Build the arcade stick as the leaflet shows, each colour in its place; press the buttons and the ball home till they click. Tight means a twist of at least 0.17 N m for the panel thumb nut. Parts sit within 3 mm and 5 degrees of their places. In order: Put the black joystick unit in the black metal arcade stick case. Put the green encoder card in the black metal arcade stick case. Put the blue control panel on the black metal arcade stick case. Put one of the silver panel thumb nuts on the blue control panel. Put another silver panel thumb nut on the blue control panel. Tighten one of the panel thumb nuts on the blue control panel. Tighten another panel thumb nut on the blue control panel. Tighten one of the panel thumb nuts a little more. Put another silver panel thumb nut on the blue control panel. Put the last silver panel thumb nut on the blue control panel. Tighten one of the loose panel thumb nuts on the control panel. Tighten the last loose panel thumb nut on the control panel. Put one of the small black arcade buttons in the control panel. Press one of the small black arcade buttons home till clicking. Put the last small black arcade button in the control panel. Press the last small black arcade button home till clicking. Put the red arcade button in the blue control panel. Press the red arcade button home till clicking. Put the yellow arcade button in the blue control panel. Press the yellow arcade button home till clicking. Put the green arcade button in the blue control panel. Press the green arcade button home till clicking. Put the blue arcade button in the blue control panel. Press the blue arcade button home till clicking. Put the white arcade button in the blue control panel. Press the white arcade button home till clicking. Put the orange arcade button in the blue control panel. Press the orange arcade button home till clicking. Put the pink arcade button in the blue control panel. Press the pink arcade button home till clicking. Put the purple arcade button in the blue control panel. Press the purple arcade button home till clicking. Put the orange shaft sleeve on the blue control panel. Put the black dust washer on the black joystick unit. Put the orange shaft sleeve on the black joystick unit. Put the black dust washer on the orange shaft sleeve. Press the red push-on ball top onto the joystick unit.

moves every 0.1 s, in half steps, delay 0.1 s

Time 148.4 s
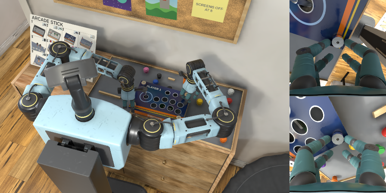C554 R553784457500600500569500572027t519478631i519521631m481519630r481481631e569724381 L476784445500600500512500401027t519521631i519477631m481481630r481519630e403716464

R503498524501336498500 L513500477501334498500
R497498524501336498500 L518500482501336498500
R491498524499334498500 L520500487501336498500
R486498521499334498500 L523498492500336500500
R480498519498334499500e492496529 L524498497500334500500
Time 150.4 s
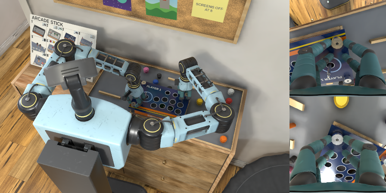C554 R545784459500600500509500400020t519481632i519518631m481517631r481484631e568723386 L483784450500600500417500556022t519518631i519480632m481484631r481517631e410711462

Rt500513496i500485494m500487495r500514494 Lt500494497i500516495m500510495r500490495
Rt500515495i500481492m500483493r500517493 Lt500492496i500521493m500514494r500486494
R498498499500508500500m500488495 L499498498500508500500t500491496m500512495
R498498506500548500500i500481492 L502498492500550500500t500490496i500520492m500509496r500492496
R500498513500596500500 L506498487500596500500i500520492
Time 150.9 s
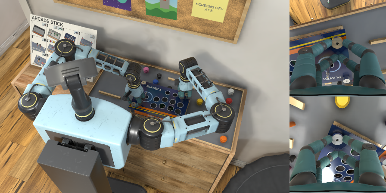C554 R545784459500600500510500401018t519483631i519516631m481507627r481495627e568723386 L483784450500600500417500555019t519516630i519482631m481494627r481507627e410711462

R503498518500636500500e494502519 L508498479500636500500
R509498519500656500500e494498521 L507498475500656500500
R513498519500662500500 L504498472500664500500
R516498515500664500500 L498498472500666500500
R520498510500666500500 L492498471500666500500
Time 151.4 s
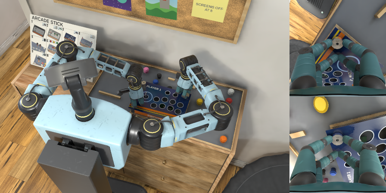C554 R546784463500600500437500423017t519483631i519517631m481507627r481495627e567724389 L485784447500600500480500598018t519516630i519482631m481495627r481507627e412713462

R524498505500666500500 L487498473500666500500
R523498499500666500500e501500498 L480498475500666500500
R524498495501666498500e502500494 L477498479500666500500
R522498488501666498500e504498487 L472498483502668501500
R520498483500666500500e505500483 L470498489502668501500t500488496i500518493r500493497
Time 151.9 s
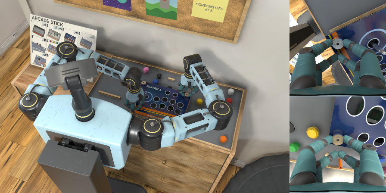C554 R551784464500600500402500521017t519484631i519517631m481507627r481495627e567724389 L484784443500600500578500563018t519517630i519483631m481495627r481507627e411715462

R517498478502666501500e506500479 L468498495502668501500
R512498474500666500500e507500477 L469498499500666500500
R506498473500666500500e507500477 L471498506500666500500
R502498471500666500500e507498477 L472498510500666500500
R496498472500666500500 L477498516502666501500
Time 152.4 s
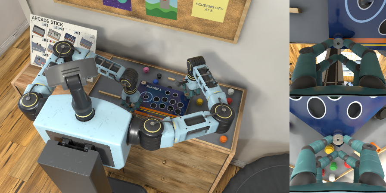C554 R554784461500600500473500596017t519484631i519518631m481507627r481495627e568724385 L479784442501600500592500460018t519518631i519484631m481495627r481507627e406715463

R490498472500664500500 L480498519502666501500
R485498475500664500500 L486498521502666501500
R481498478500666500500t500511496i500479491 L491498522500666500500
R476496483500666500500 L495498524500668500500
R475498486502666501500e501498498 L501498523502668501500
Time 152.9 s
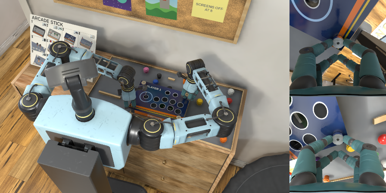C554 R553784456500600500573500568017t519484631i519517631m481507627r481495627e569724381 L477784446500600500507500400018t519517631i519484631m481495627r481507627e403716464

R473498492502666501500e499498502 L506498521502668501500
R471498498502666501500e497500510 L511498518502666501500
R472496504499666502500e497498516 L515498513500666500500
R475496507499658502500 L518498509500658500500
R481496507500618500500 L513498506500618500500
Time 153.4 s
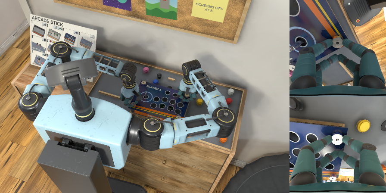C554 R548784456500600500594500466017t519483631i519516631m481507627r481495627e569724382 L479784450500600500415500448018t519516630i519482631m481495627r481507627e404717464

R489496503500570500500 L506496502502572501500
hold
hold
hold
hold
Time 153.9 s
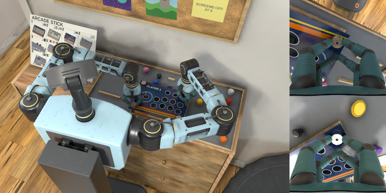C554 R546784457500600500565500424017t519482631i519516631m481507627r481495627e569724383 L481784451500600500400500497018t519516630i519482631m481495627r481507627e406718464

L496498499500500500500
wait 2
R497498497
Rt500512496i500484493m500494497r500506497 Lt499491496i501517493m500506497r500494497
Rt500505499i500493498m500497499r500502499 Lt500496499i500507498m500503499r500497499
R497498497500496500500t500499500i500501500m500501500r500499500 L494498498500498500500t500501500i500499500m500499500r500501500
R502498494501460498500t500497500i500503500m500503500r500497500 L490498497500462500500t500503500i500497500m500497500r500503500
R507498490501412498500t500496499i500505499m500505500r500496500 L483498495500414500500t500505500i500496500m500495500r500505500
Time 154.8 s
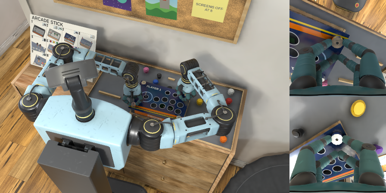C554 R546784457500600500565500424019t519481632i519516631m481507627r481494627e569724383 L481784451500600500400500497020t519517631i519481632m481494627r481507628e406718464

R514498487501372498500i500504500r500496500 L478498491498372499500
R520498489500348500500m500504501r500496501 L475498486499348498500t500501500
R523498494500340500500t500500501m500507502r500492502 L478498483501340498500m500495501r500504501
R523498499500336500500t500501500m500508503r500491503e501496496 L481500480500336500500t499500500i500500499m500492502r500506502
R522498504500336500500i500501500m500507503r500491503e499496502 L486500475500336500500m500491503r500508503
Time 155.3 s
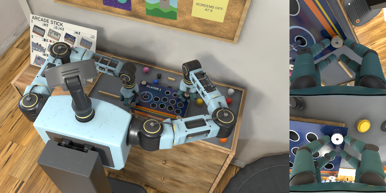C554 R549784455500600500599500489028t519477631i519521631m481513628r481488628e569724381 L478784449500600500428500430027t519521630i519477632m481489627r481512628e403717464

R522498509501334498500m500505502e500492508 L491500472498334499500t500501501i500501500m500493503
R519498514501334498500m500503501r500496501 L496498472498334499500m500495502r500505502e507492498
R513498519501334498500m500502500 L502498473498334499500t500501500e511496497
R508496521501334498500m500502500 L507498475500336500500e516492496
R503498524499334498500 L513500477500336500500
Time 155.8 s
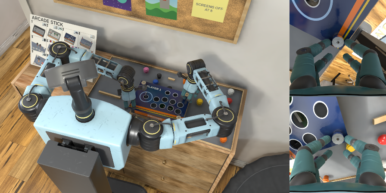C554 R554784457500600500556500583027t519478631i519522631m481521631r481479631e569723382 L476784445500600500529500404028t519522631i519478631m481479631r481521631e403716464

R499498525501334498500 L516500482500334500500m500499500r500501500
R493498523501336498500 L519500485500334500500
R487498521501336498500 L521498492500334500500
R482498520501336498500 L524498497500334500500
R477498516499334498500 L522498502500334500500
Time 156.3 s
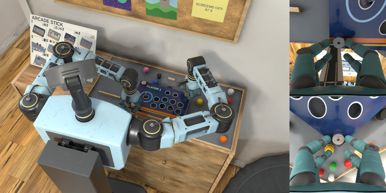C554 R554784462500600500452500588028t519478631i519522631m481522631r481478631e568723386 L480784442500600500598500481028t519522631i519478631m481478631r481522631e407716463

R474498511499334498500 L521500508501334498500
R471498506498334499500 L519500514501336498500
R471498500500334500500e497496510 L516498517501336498500e512492495
R473498494500334500500 L511498520500336500500
R474498488500334500500 L506498521500334500500
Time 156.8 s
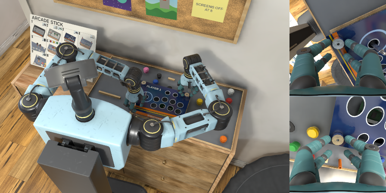C554 R550784464500600500400500498028t519478631i519522631m481522631r481478631e567724390 L484784443500600500562500579028t519522631i519478631m481478631r481522631e411716462

R476498483500336500500 L500498523500334500500
R479498479500336500500 L495500524500334500500
R484498477501336498500e504498487 L489500524501334498500
R488500476501338498500t500503500i500497500m500497500r500503500e506492485 L483500522501338498500t500497500i500504500m500503500r500496500
R492498479500374500500t500504500i500495500m500495500r500504500e503492488 L485498514501374498500t500496500i500506500m500505500r500495500
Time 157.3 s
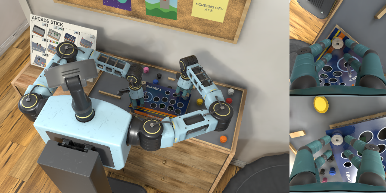C554 R546784462500600500456500410028t519478631i519522631m481522631r481478631e568724388 L485784448500600500458500591028t519522631i519478631m481478631r481522631e411714462

R494498486500422500500t500504500r500504500e501500496 L490498507500422500500t500496500r500495500
R498498493500464500500t500499500i500495500m500495500r500504500e501500498 Lt500496500i500501499m500505500r500495500
Rt500499500i500496500m500496500r500504500 Lt500496500i500500499m500504500r500496500
Rt500505498i500494498m500495498r500505498 Lt500499499i500506498m500503499r500497499
Rt500510497i500489495m500490496r500510496 Lt500495497i500515495m500509496r500491496
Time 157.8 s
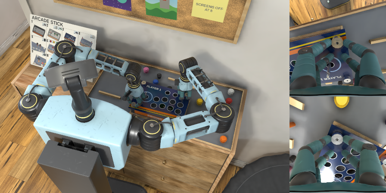C554 R545784459500600500510500400022t519479631i519518631m481516631r481484631e568723386 L483784450500600500417500555022t519518631i519480632m481484631r481515631e409713462

Rt500507498i500492497m500494498r500505498 Lt500491496i500521492m500514493r500485493
R498498499500502500500m500497499 L496498499500504500500t500490496
R499496504500538500500 L500498494500540500500t500489497i500521492m500509496r500490496
R499498512500586500500 L505498489500586500500t500489496m500508497
R503498518500630500500 L508498481500628500500
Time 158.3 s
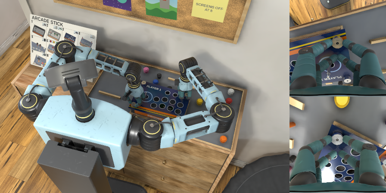C554 R545784459500600500507500400019t519481630i519517631m481509628r481490628e568723386 L484784450500600500419500558018t519517630i519482631m481493627r481506627e409713462

R506498521500652500500t500506498i500490496m500498499r500502499 L507498477500652500500i500521491
R511498520500662500500t500507498i500488495m500497498r500504498e494498519 L504498474500662500500
R514498517500664500500t500508498i500485495m500495498r500506498 L498498470500666500500
R517496511500666500500t500509497i500483493m500494497r500506497 L494498471500668500500
R521496508500666500500t500510496i500482492m500493497r500507497 L487498473500668500500
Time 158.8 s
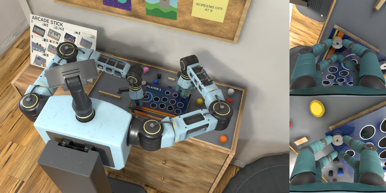C554 R547784463500600500424500435018t519483630i519517631m481507627r481493627e567723389 L486784446500600500497500600018t519517630i519483631m481494627r481506627e411715462

R522498502500664500500t500510496i500480492m500493497 L482498476500668500500
R524498497500664500500 L477498479500668500500e491498503
R522496490501664498500 L474498482500666500500
R521496485501666498500 L470498487500666500500
R518498480500666500500 L471498493500666500500i500518492
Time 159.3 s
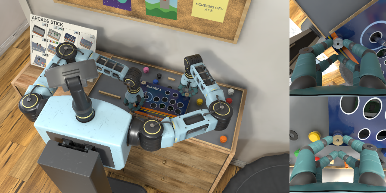C554 R551784464500600500407500537018t519483630i519517631m481506627r481494627e567724389 L483784442500600500588500548018t519518630i519484631m481494627r481506627e410716462

R515498477502666501500e507498477 L469498499500668500500
R510496474502666501500e507498477 L472498504502668501500
R504496472500666500500e507494477 L472498509502668501500
R498498470500666500500e506496481 L475498514502666501500
R494496471500664500500 L480498519500666500500
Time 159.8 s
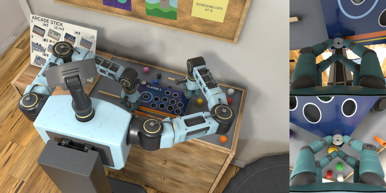C554 R554784460500600501491499600017t519483630i519517631m481506627r481494627e569724385 L478784442500600500583500444018t519518630i519484631m481494627r481506627e406716464

R487496473500664500500 L484498520500666500500
R482496476499664502500 L489498522500668500500
R477498479499666502500 L495498524500668500500
R474496482501666502500 L500498523502668501500
R472496488500666500500e500500500 L506498521502666501500
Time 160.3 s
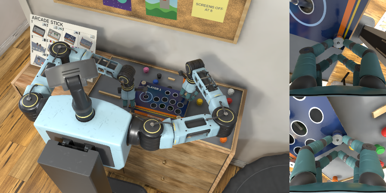C554 R552784456500600500584500554017t519483630i519516631m481506627r481494627e569724381 L477784447500600500489500401018t519518630i519484631m481494627r481506627e402717464

R471496493500666500500e498500506 L509498517502666501500
R471496500500666500500e497496516 L515496513500666500500
R471496506500662500500 L516496509500664500500
R477496506500626500500 L513496506501628498500
R484496504500578500500 L508496502501582498500
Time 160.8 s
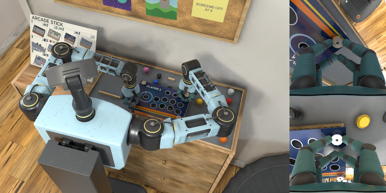C554 R548784456500600500587500450017t519482630i519516631m481506627r481494627e569724382 L479784450500600500407500463018t519517630i519483631m481494627r481506627e404718464

hold
hold
hold
hold
Rt500510497i500485493m500495497r500505497 Lt500490497i501517494m500506497r500494497
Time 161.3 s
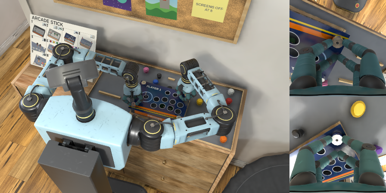C554 R547784457500600500565500424017t519482630i519516631m481506627r481494627e569724384 L481784451500600500400500498018t519517630i519483631m481494627r481506627e405719464

Rt500504499i500493498m500498499r500502499 Lt500496499i500507498m500503499r500497499
Rt500499500i500501500m500501500r500499500 Lt500501500i500499500m500499500r500501500
Rt500497500i500503500m500503500r500497500 Lt500503500i500498500m500497500r500503500
Rt500497500i500503500m500503501r500497501 Lt500504500i500497500m500496500r500504500
Rm500503500r500497500 Li500498499
Rt500501500 Lt500500499
Rt500501500i500502500m500508502r500492502 Lt500499500
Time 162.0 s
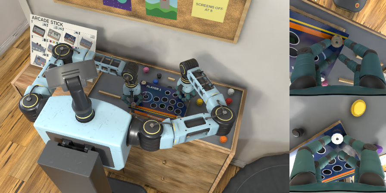C554 R546784457500600500565500424025t519478631i519519631m481509627r481491627e569724384 L481784451500600500400500498026t519520630i519478631m481490628r481509628e405719464

R499498498500498500500i500502500m500510503r500491503 L497500497500498500500m500494501r500507501
R502498492500462500500t500499500i500502500m500509503r500491503 L491500495500462500500t500501501m500492502r500509502
R508498488500414500500m500507502r500494502 L483500495500414500500t500502501m500491503r500509503
R514498487500372500500i500501500r500496501 L478498491500374500500r500507502e484490504
R520498489500348500500 L477498487500350500500m500496501
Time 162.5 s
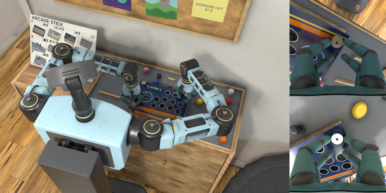C554 R547784456500600500576500435026t519479630i519521631m481519630r481481630e569724383 L480784451500600500401500483026t519520631i519478631m481483629r481517630e405719464

R523498494500340500500t500500501 L478498483500342500500
R523500499500336500500 L481500480500338500500
R524498505500334500500 L486500477500338500500
R522498511501334498500 L491498474500338500500m500499500
R519498514501334498500 L495498474500338500500
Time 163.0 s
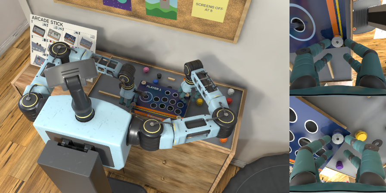C554 R551784455500600500595500532027t519478631i519522631m481521631r481479631e569724381 L476784448500600500463500407027t519521631i519478631m481479630r481521631e402717464

R513498519501334498500e497496518 L500498473500338500500
R508498521500334500500 L505500474498338499500e518494495
R503498524500334500500 L511500476498338499500
R497498524500334500500 L516498482500338500500
R493498523501336498500 L519498485500338500500
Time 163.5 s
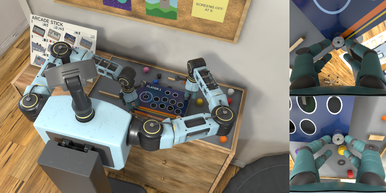C554 R554784459500600500515500599027t519478631i519522631m481521631r481479631e569724384 L477784443500600500563500423027t519521631i519478631m481478630r481521631e404716464

R487498521501336498500 L522498490500338500500
R482498520501336498500e492496527 L523500494501338498500t499500500
R477498516501334498500 L523500500501338498500m500500501
R474498511501334498500 L521500506500336500500
R474498505501334498500 L519498512500336500500
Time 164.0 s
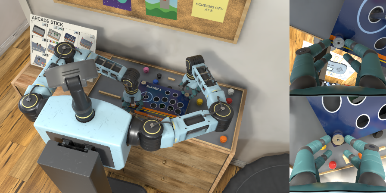C554 R552784463500600500419500559027t519478631i519522631m481521631r481479631e568724388 L482784442500600500598500519028t518522631i519478631m481478631r481521631e409716463

R473498500500334500500 L516498515500336500500
R473498494500334500500 L511498518500338500500
R472498490500334500500e499498502 L506498521500338500500
R475498484501336498500e501496496 L501498523500338500500
R479498479501336498500e504490493 L497498524500338500500
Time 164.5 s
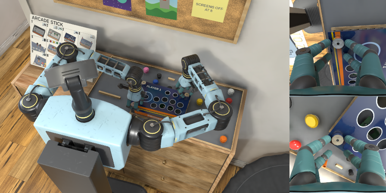C554 R548784464500600500411500455027t519478631i519522631m481521631r481479631e567724389 L485784445500600500530500595028t518522631i519478631m481478631r481521631e411715462

R485498475501336498500 L491500522500338500500e491490502
R489498474500338500500t500505500i500496500m500497501r500503501 L486500521500340500500t500497500i500502501m500504500r500497501e489490503
R494496479498374499500t500506500i500495500m500496501r500504501e503500488 L487498515500376500500t500495500i500509501m500506500r500496501
R494498486498422499500t500506500i500495500m500496500r500504500 L491498508500424500500i500504500r500496500
Rt500500499i500495500m500494500r500506500 Lt500495500i500500499m500506500r500494500
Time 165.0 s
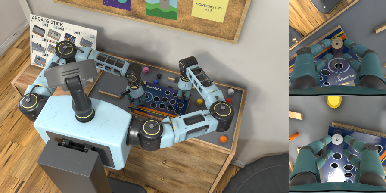C554 R545784460500600500495500400022t519481632i519519631m481520631r481481631e568722387 L484784449500600500433500574023t518519631i519480631m481481631r481520631e410713462

R495500494500486500500t500505498i500496499m500496499r500504499 L496498501t500498499i500505498m500504499r500496499
R497500497t500513495i500485494m500485494r500515494 Lt500491496i500519493m500515494r500485494
Rt500521491i500474487m500476487r500524487 Lt500484492i500530487m500524487r500476487
Rt499523489i500470483m500474484r500526484 Lt500480491i500534483m500526485r500474485
R497498497500504500500m500482489r500518489 L496498499500502500500m500519488r500481489
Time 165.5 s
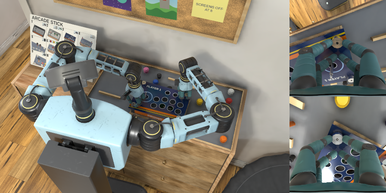C554 R545784459500600500511500401017t519483631i519516631m481506627r481494627e568723386 L484784450500600500423500563018t518516630i519482631m481495627r481506627e409713462

R497496503500540500500 L500498494501536498500r500481489
R499496510500586500500t500522490 L503498488502582499500
R501496517500628500500 L506498481502624501500
R505496518500650500500 L505498476502646501500
R509498517500660500500e494498519 L502498473500654500500
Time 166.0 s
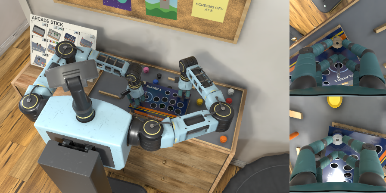C554 R545784461500600500479500402017t518483631i519516631m481505626r481495626e568723387 L485784449500600500446500584017t518516630i519483631m481495627r481506627e410714462

R514498515500662500500 L498498472500658500500
R519496512501664498500 L491498472500658500500
R521496506500664500500 L487498473502660501500
R523496500500664500500 L482498476502660501500e495502503
R524496497500664500500 L477498479502658501500e491496503
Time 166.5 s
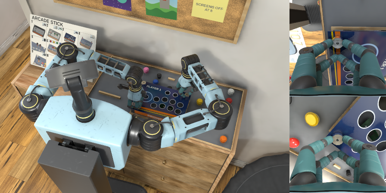C554 R548784464500600500405500470017t518484630i519516631m481505626r481495626e567724390 L485784444500600500544500590017t518516630i519483631m481495627r481506627e411716462

R522496490500664500500 L473498484500658500500
R521496485501664498500 L470498487500658500500
R516496480500664500500 L469498493500660500500
R513496477500664500500t501520491i499469483 L469498499500660500500
R508496473500664500500 L470498504502658501500
